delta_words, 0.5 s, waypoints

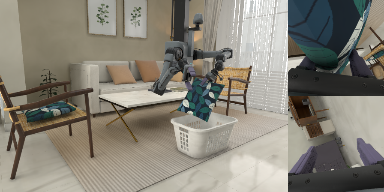R 288 131 1226, 6 46 -89, -3 89 46, 94. L 544 228 1829, -58 81 10, -65 -39 -65, 66. Base. Camera 815, 0 18 98, 100 -1 0

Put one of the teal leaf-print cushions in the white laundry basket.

R left 1 tipaway 0 L right 10 down 47 near 5 tipnear 4 cw 12 tipright 6 close 9 B500501500
